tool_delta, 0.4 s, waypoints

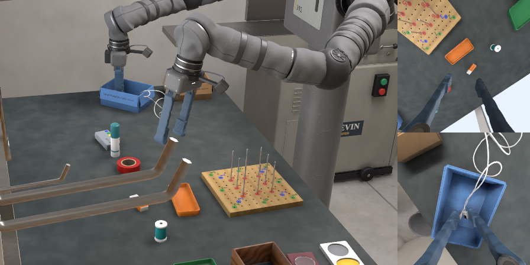R -215 874 1984, 0 100 0, 3 0 -100, 22. L -31 714 1413, -20 98 -4, -53 -14 -83, 62. Camera 899, 2 45 89, 100 -5 0

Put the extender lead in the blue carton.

R500500482501500500500
